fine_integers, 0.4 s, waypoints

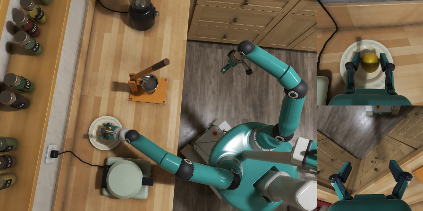R 524 -197 159, 0 0 -100, 0 100 0, 96. L 693 561 87, 61 46 -64, 60 -80 0, 53. Camera 437 389 1373, 13 -12 -98, -63 -77 1
52405,-19676,15936,-1,-31400,5,9600,69329,56062,8678,-24886,-8339,-11619,5254

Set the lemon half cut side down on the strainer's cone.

52392,-19703,15934,0,-31411,-3,9600,68488,41998,17709,-26831,-4663,-12470,5047
